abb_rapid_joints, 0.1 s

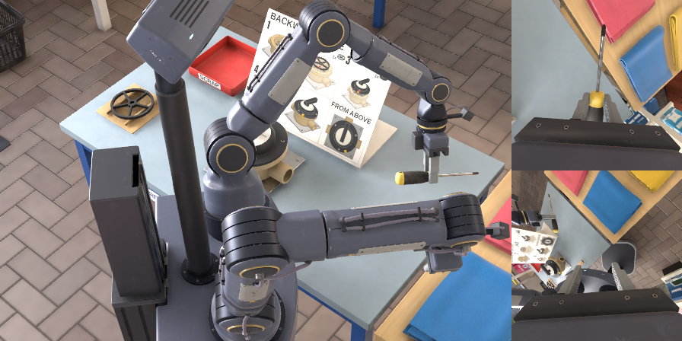R joints 4 4 5 89 6 87 1, 397 -207 416, -1 44 -90, 0 -90 -44, 56. L joints 3 42 -6 84 6 55 -10, 536 201 153, 0 -36 -93, 3 -93 36, 26. Torso joints 566. Base. Camera 67 -1025 1540, 3 68 -73, 99 -10 -5
T_ROB_R: MoveAbsJ [4.1,4.2,5.4,89.4,6.0,86.8,0.9], vmax, fine, tool0;
T_ROB_R: g_MoveTo 56.0;
T_ROB_L: MoveAbsJ [3.3,41.8,-6.0,84.1,6.3,54.6,-9.6], vmax, fine, tool0;
T_ROB_L: g_MoveTo 26.4;
Set_torso [565.6];
Set_base [0.0,0.0,0.0];

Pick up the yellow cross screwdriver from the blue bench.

T_ROB_R: MoveAbsJ [4.3,4.2,5.3,89.5,6.2,86.5,0.5], vmax, fine, tool0;
T_ROB_L: MoveAbsJ [-0.4,39.3,-6.8,88.9,12.8,53.3,-0.3], vmax, fine, tool0;
T_ROB_L: g_MoveTo 0.0;
Set_torso [566.6];
